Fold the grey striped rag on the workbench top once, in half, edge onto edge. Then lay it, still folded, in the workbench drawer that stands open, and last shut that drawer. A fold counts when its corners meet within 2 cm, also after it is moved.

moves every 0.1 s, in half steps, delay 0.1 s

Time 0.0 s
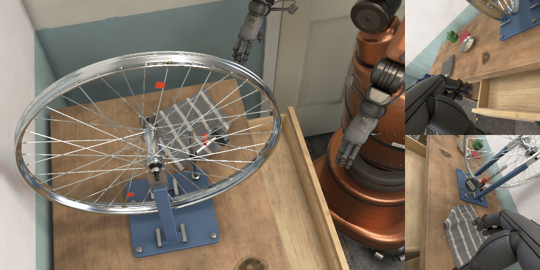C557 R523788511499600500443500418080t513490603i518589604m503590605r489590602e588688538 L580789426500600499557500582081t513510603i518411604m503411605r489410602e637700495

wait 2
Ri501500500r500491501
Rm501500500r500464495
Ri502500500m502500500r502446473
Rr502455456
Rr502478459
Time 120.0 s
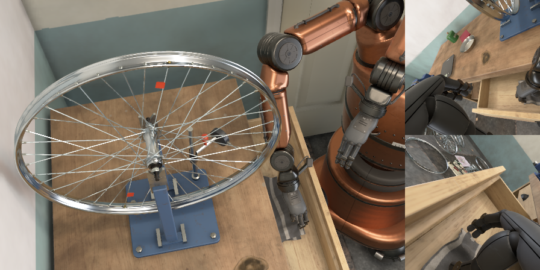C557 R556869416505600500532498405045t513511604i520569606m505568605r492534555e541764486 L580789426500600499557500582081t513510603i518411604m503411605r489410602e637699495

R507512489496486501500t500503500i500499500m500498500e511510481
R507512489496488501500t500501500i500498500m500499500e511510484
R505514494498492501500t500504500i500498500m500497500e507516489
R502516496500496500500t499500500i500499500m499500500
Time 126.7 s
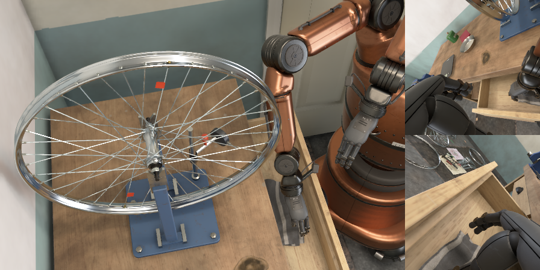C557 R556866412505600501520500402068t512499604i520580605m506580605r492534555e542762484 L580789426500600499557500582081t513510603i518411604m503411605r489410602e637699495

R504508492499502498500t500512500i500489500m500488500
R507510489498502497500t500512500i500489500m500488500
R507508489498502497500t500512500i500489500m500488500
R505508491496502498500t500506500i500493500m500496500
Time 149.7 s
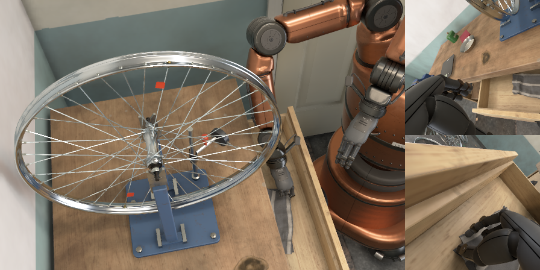C557 R550878443509599506527503404000t516532605i518559605m504530561r492534556e532768506 L580789426500600499557501582081t513510603i518411604m503411605r489410602e637700495

hold
Ri500493501
hold
hold
Ri500492500
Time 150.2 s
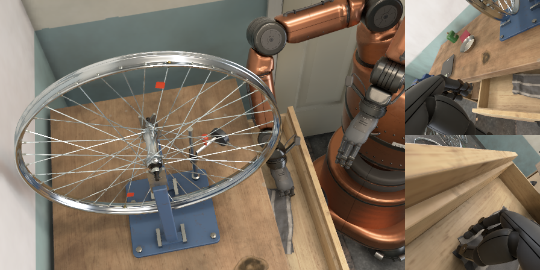C557 R550877442509599506527503404000t516532605i518555606m504530561r492534556e532768506 L580789426500600499557501582081t513510603i518411604m503411605r489410602e637700495

hold
hold
hold
hold
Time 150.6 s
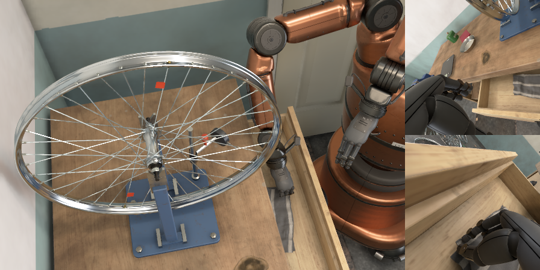C557 R550877442509599506527503404000t516532605i518548606m504530561r492534556e532768506 L580789426500600499557500582081t513510603i518411604m503411605r489410602e637700495

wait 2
R501488504502504499500
R499474506502508499500
R498474504504518495500
R498482504507524492500
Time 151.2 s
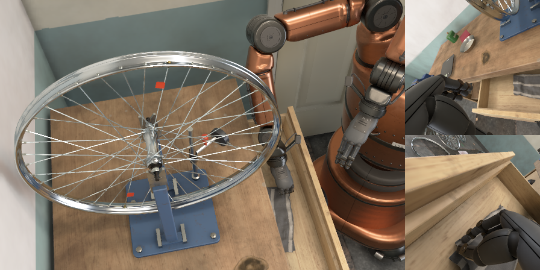C557 R549874443510599506522504403000t516533605i518548606m504530561r492534556e532765508 L580789426500600499557500582081t513510603i518411604m503411605r489410602e637700495

R498486504507526492500
R500488503505522494500
R500494503502512496500
hold
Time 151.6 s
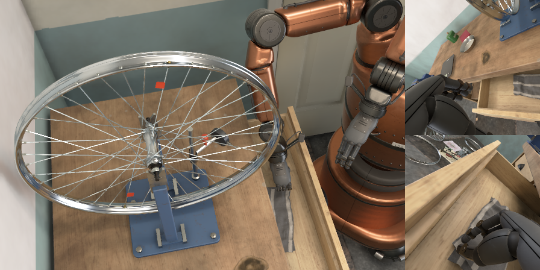C557 R549871444517598508506507400000t516533605i518548606m504530561r492534556e532763509 L580789426500600499557500582081t513510603i518411604m503411605r489410602e637700495

hold
hold
Ri499507500
hold
Ri499507500
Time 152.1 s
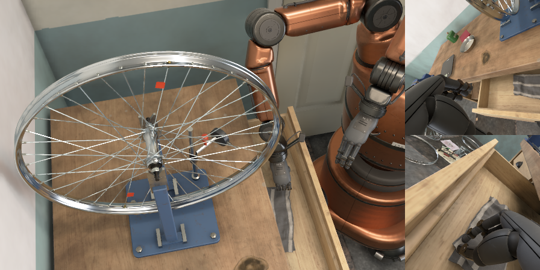C557 R549871444517598508505507400000t516533605i518551606m504530561r492534556e532763509 L580789426500600499557500582081t513510603i518411604m503411605r489410602e637700495

Ri500507499
Ri500507499
Ri501508500
hold
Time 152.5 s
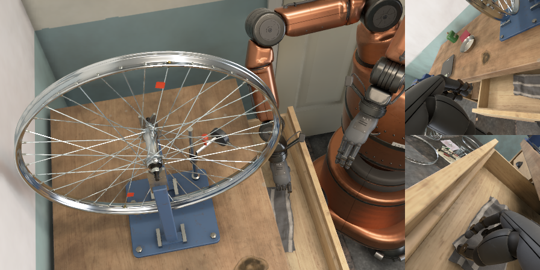C557 R549871444517598508505507400000t516533604i517561605m504530561r492534556e532763509 L580789426500600499557500582081t513510603i518411604m503411605r489410602e637700495

Ri500504500
hold
hold
hold
R503504500496510498500
